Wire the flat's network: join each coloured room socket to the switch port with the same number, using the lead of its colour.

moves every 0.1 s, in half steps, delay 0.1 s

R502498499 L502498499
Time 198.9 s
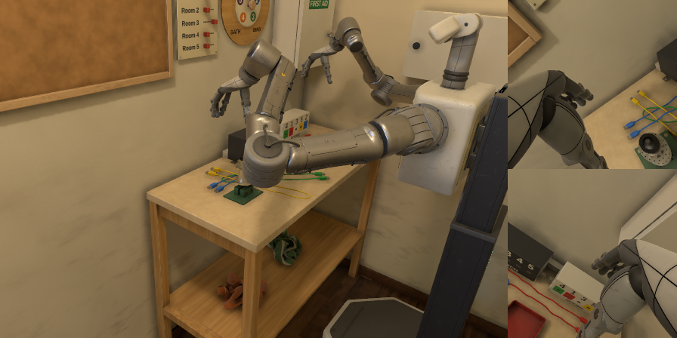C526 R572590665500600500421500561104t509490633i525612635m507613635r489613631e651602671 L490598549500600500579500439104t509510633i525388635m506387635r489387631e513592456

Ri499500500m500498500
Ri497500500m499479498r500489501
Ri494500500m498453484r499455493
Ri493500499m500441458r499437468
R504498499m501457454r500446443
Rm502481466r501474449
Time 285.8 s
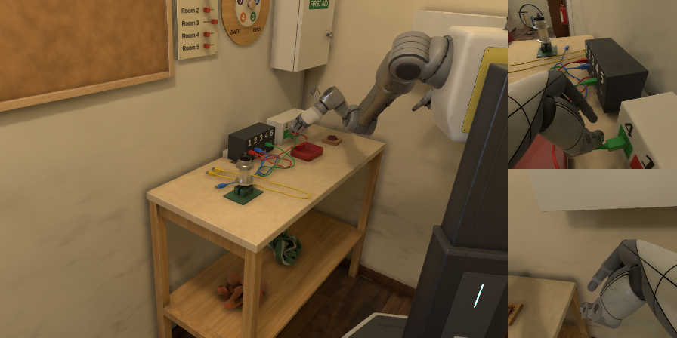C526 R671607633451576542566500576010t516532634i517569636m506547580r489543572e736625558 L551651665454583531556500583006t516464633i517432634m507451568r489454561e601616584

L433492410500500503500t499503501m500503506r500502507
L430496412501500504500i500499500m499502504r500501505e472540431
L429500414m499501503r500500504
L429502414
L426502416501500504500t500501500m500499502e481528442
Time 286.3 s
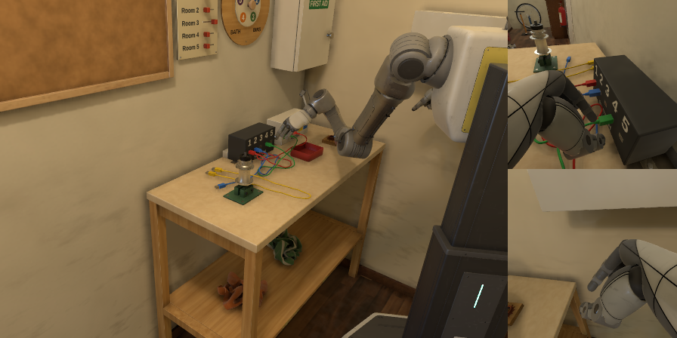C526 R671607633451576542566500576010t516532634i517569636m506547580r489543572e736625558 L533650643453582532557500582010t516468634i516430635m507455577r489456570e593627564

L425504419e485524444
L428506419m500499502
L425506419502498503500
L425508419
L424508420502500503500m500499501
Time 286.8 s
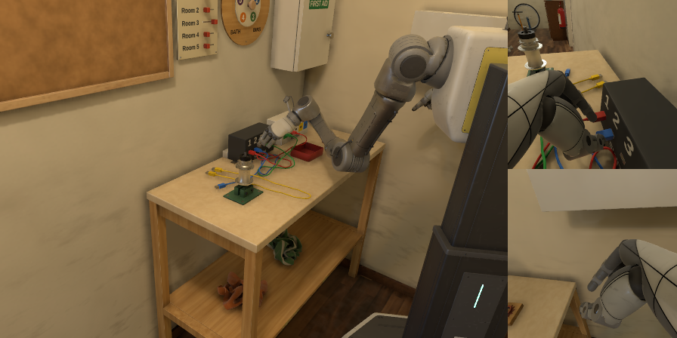C526 R671607633451576542566500576010t516532634i517569636m506547580r489543572e736625558 L514652622452581533557500582011t515469634i516430635m507454579r489456571e587632549

L425508422
L425510422e461502439
L425510422502500503500e459498440
L423512423e461496442
L431516432
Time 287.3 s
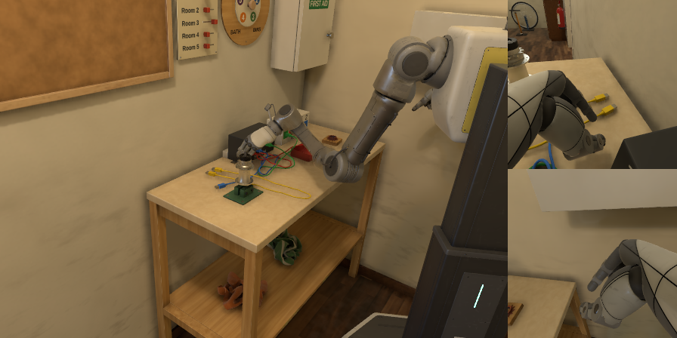C526 R671607633451576542566500576010t516532634i517569636m506547580r489543572e736625558 L494655603451580535557499582011t515469634i516430635m507453580r489456571e578632532

L442518451500500503500
L463516471
L485506487501500502500
hold
L503496498
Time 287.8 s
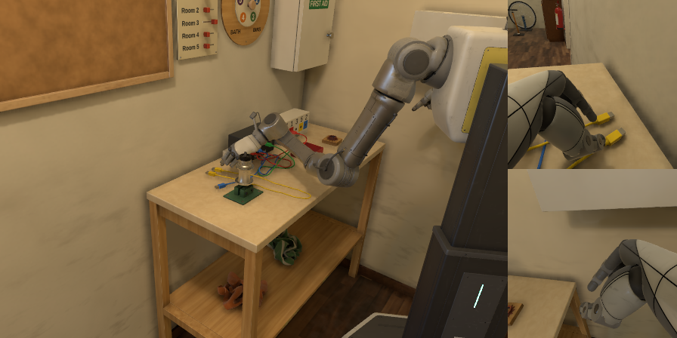C526 R671607633451577542566500576010t516532634i517569636m506547580r489543572e736625558 L483658594450579535557500582011t515469634i516430635m507453580r489456571e574632528

hold
hold
L502498499
L501500502
hold
hold
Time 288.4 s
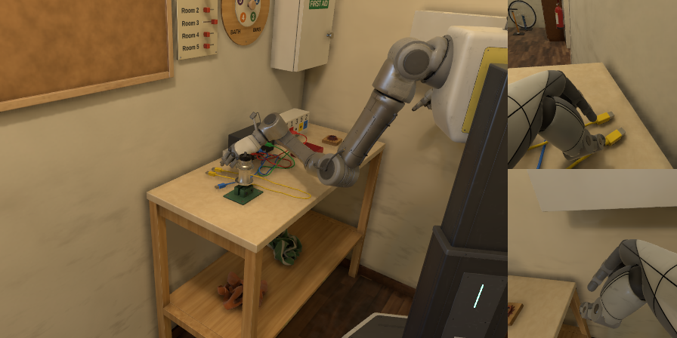C526 R671607633451577542566500576010t516532634i517569636m506547580r489543572e736625558 L483659595450579535557500582011t515469634i516430635m507453580r489456571e574632528

hold
L487510510
L474522522
L472532526501500502500
L482536519
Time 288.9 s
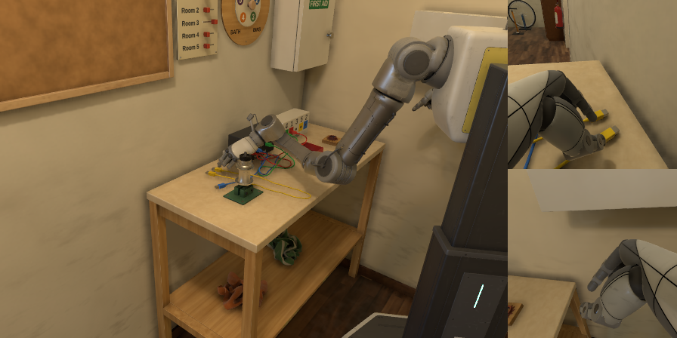C526 R671607633451577542566500575010t516532634i517569636m506547580r489543572e736625558 L479663598450579535557500582011t515469634i516430635m507453580r489456571e572630532

L490532507
L497520502
L502510499
hold
hold
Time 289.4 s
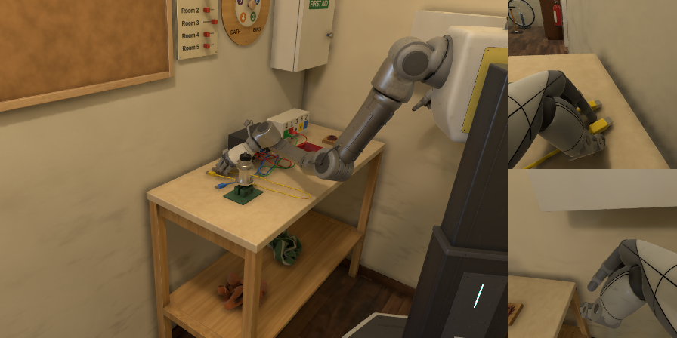C526 R671607633451576542566500576010t516532634i517569636m506547580r489543572e736625558 L477668600449578536557500582011t515469634i516430635m507453580r489456571e571630534

hold
Lt500498500i500503500
L502496499t500497500i500504499
Lt501484496i502516495m500500498r500500498
Lt503470489i505529488m500500496r500500497
Lt503468486i506530486r500500497
Lt503471486m500500497r500500497
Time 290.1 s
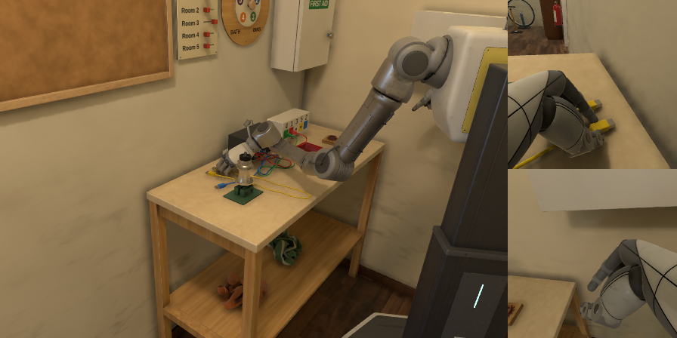C526 R671607633451577542566500576010t516532634i517569636m506547580r489543572e736625558 L477668600449579536557500582001t517462633i518437634m507453577r489456568e571630534

Lt503469486i505530485m500500497r500500497
Lt503469486m500500497r500500497
Lt503470486i506531484m500500497r500500497
Lt503470486i506529485m500500497r500499497
L502492496t503469485i506530484m500500497r500499497
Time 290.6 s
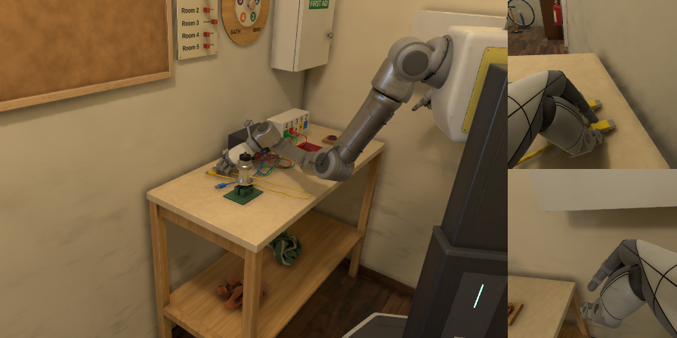C526 R671607633451576542566500576010t516532634i517569636m506547580r489543572e736625558 L477668600449579536557500582001t517462633i518437634m507453572r489456564e571630534

L508472494t504467484i507533482m500500497r500499497
L516446491t504466483i507534481m500500497r500499498e499502488
L530420493t504466483m500499498e501502489
L539404495t504466483m500499498r500499499e505504496
L554404504t504466483m500499499e512504509
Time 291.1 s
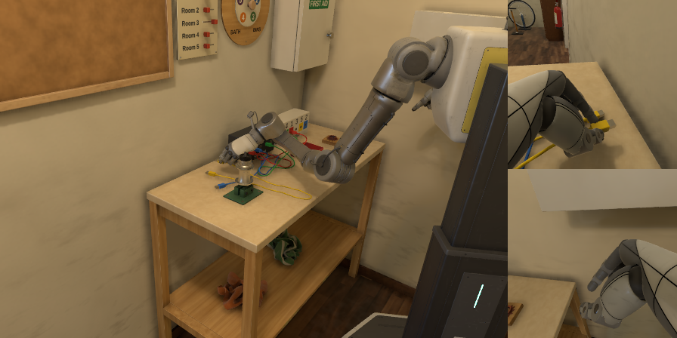C526 R671607632451576542566500575010t516532634i517569636m506547580r489543572e736625558 L482654599449578536557499582001t517462633i518437634m507452568r489454561e572631532

L564410514t504466483
L575422528498502501500t504466483
L582436538t504466483
L588454546t504466483e531502544
L591468553t504466483e550504555
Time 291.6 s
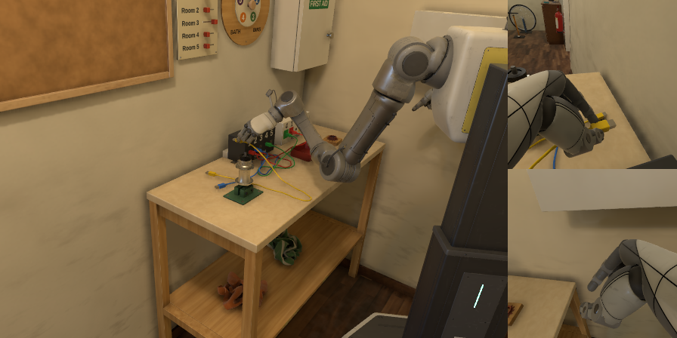C526 R671607633451577542566500575010t516532634i517569636m506547580r489543572e736625558 L501636606449578536558500582001t517462633i518437634m507452568r489454560e579632538

L592482558t504466483e567504565
L593492562500502500500t504466483
L591500563t504466483
L590506565t504466483
L585514566t504466483
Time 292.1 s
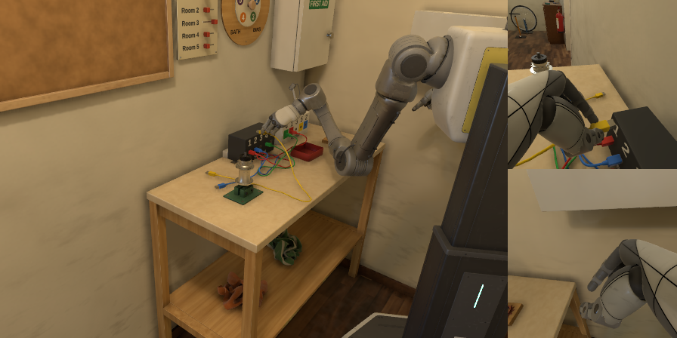C526 R671607633451577542566500575010t516532634i517569636m506547580r489543572e736625558 L524635622449578536559501581001t517462633i518437634m507452568r489454560e594632552

L582522568t504466483
L573534570502502499500t504466483e537486545
L563544573t504466483e528484544
L541560570t504466483
L520572563499502498500t504466483e502482539
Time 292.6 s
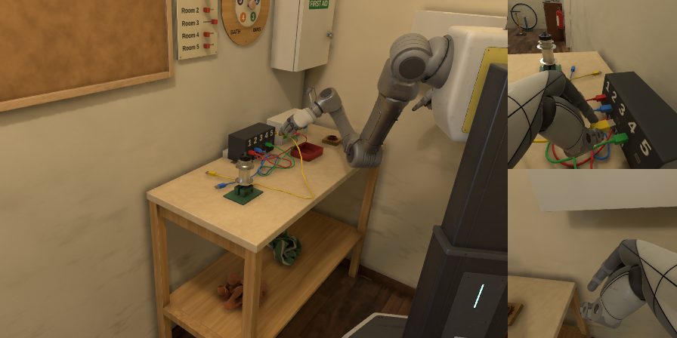C526 R671607633451576542566500575010t516532634i517569636m506547580r489543572e736625558 L541645641449578536559500581001t517462633i518437634m507452568r489454560e603629563

L500570546t504466483e487484530
L488554527502502499500t504466483
L489530511t504466483
Lt504466483
Lt504466483
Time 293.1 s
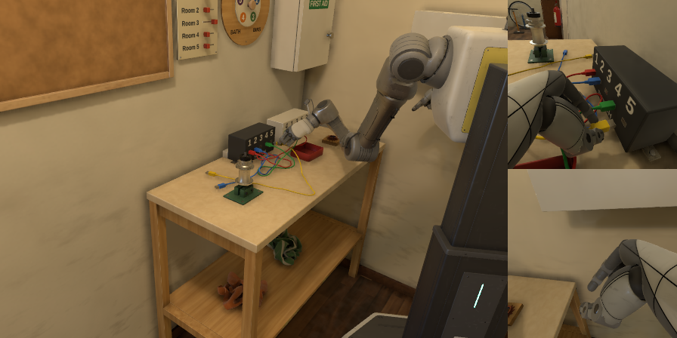C526 R670607633451577542566500575010t516532634i517569636m506547580r489543572e736625558 L539658648450579537559500580001t517462633i518437634m507452568r489454560e601626567

Lt504466483
L499498498500502500500t504466483
L491498502502510503500t504466483
L486498505504518505500t504466483
L486498505504514505500t504466483
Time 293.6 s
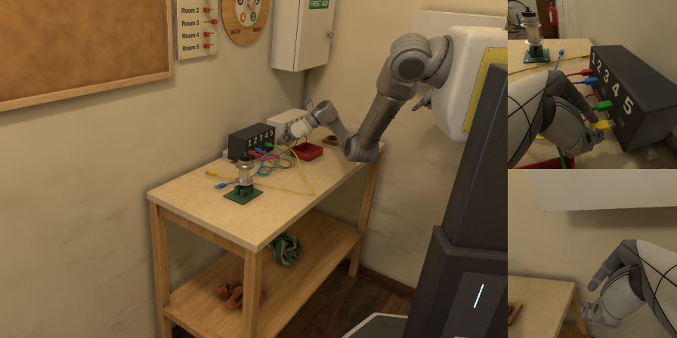C526 R671607633451577542566500576010t516532634i517569636m506547580r489543572e736625558 L538658649452577541565500576001t517462633i518437634m507452568r489454560e600628565

L491498504t504466483
L494496505t504466483
L494496505t504466483
L495496504t504466483
Lt504466484
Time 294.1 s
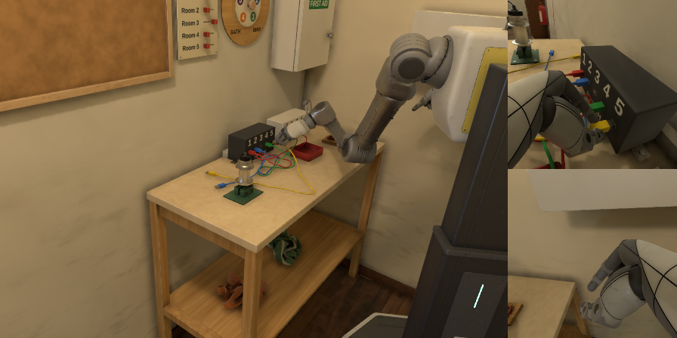C526 R671607633451576542566500575010t516532634i517569636m506547580r489543572e736625558 L536658651452577542566500575001t517462633i518437634m507452568r489454560e598627565

Lt504466484
Lt504466484
Lt504466483
L496498501t504466483
L492500503t504466483
L489500506t504466484
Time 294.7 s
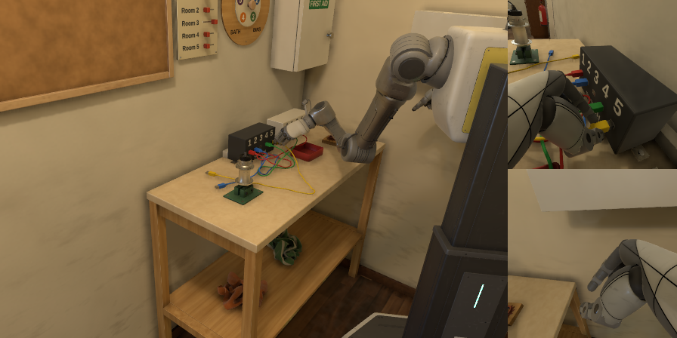C526 R671607632451576542566500576010t516532634i517569636m506547580r489543572e736625558 L535658651452577542566500575001t517462633i518437634m507452568r489454560e598627566

L488500507t504466484
L488498507t504466483
L484498509t504466483
L481500512t504466483
L481500512t504465483
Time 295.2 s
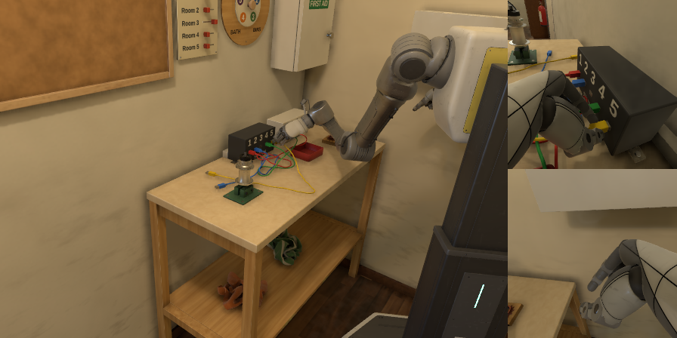C526 R671607632451576542566500575010t516532634i517569636m506547580r489543572e736625558 L534657652452577542566501575001t517462633i517437634m507452568r489454560e597626567

L483500511t504465483
Lt504465483
Lt504465483
Lt504465483
Lt503468485i506531484
L494498502t502475489i504524489
L500498497500500500500t501482493i503518493
L502498496t501486495i502514495
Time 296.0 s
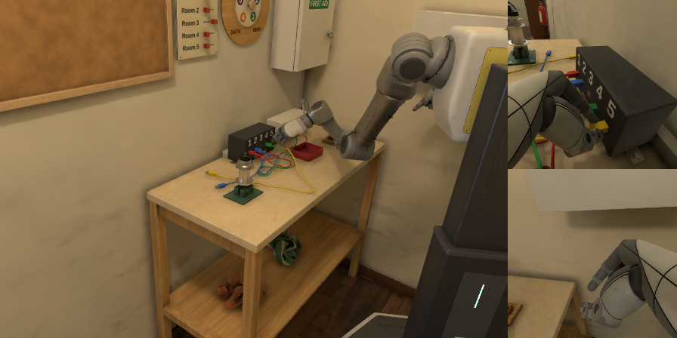C526 R671607632451576542566500576010t516532634i517569636m506547580r489543572e736625558 L533658652452577542566500575001t517462633i519437634m507452568r489454560e597626567

L502496496t501489497i500512496
L504496495t501490497i501510497
L505498494t500493498i500507498
L506498495t500497499i500502499
Lt500500499i501500500
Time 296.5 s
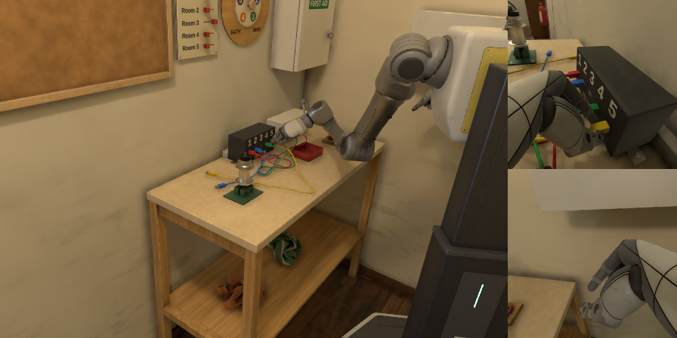C526 R670607633451577542566500576010t516532634i517569636m506547580r489543572e736625558 L533658652452577542566501575003t516463633i517436635m507452568r489454560e597626567

Li501500500
Lt500501500i500500499
Lt500501500i500500499
hold
hold
